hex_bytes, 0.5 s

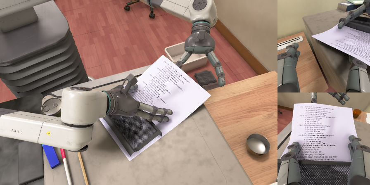R -3 524 376, 64 62 46, 62 -6 -78, 126, tips 0 -76 146, 12 74 147, -12 75 146. L 146 514 442, -15 49 -86, -97 8 22, 126, tips 0 75 146, 12 -74 147, -12 -74 147. Camera 571, -5 79 61, 100 7 0

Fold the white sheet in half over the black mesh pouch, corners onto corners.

8077F980381480F7FB0008008008008008008008007EA8088007FD7F6800800800000800800800800800800800800800
